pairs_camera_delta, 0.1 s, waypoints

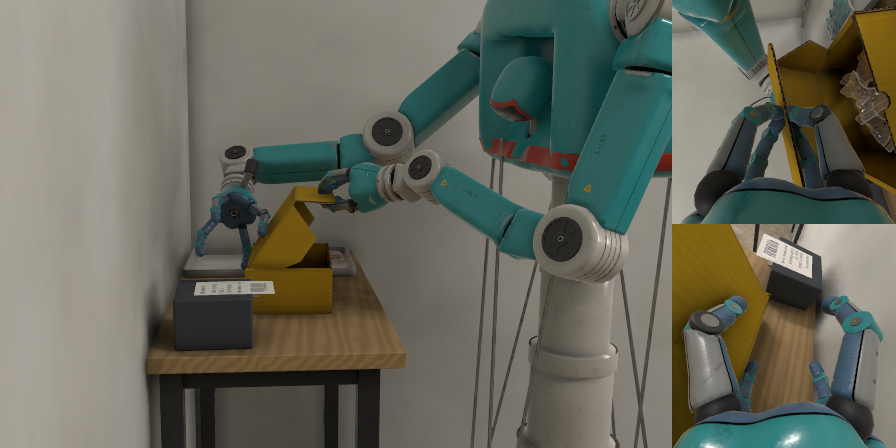R -179 29 1369, 3 64 -77, -93 29 21, 99, tips 0 -57 123, 56 0 123, 0 56 123, -56 0 124. L -17 -52 1386, -78 9 62, 50 69 52, 3, tips 0 9 122, 8 0 122, 0 -7 122, -10 0 123. Base. Camera 368, 1 -99 -17

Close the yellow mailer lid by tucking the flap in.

R: position x=+2 y=+1 z=+0 rotation rx=+0.1 ry=-0.2 rz=-0.8 grip=-1 thumb thumb_x=+0 thumb_y=+1 thumb_z=+0 index index_x=+0 index_y=+0 index_z=+0 middle middle_x=+0 middle_y=+0 middle_z=+0 ring ring_x=-2 ring_y=+0 ring_z=-1 | L: position x=-6 y=+15 z=+1 rotation rx=-3.2 ry=-2.6 rz=+6.0 grip=-3 thumb thumb_x=+0 thumb_y=-14 thumb_z=-9 index index_x=-23 index_y=-1 index_z=-16 middle middle_x=-1 middle_y=+20 middle_z=-14 ring ring_x=+24 ring_y=-1 ring_z=-18 | base forward=+0 left=+0 turn_left=+0.0
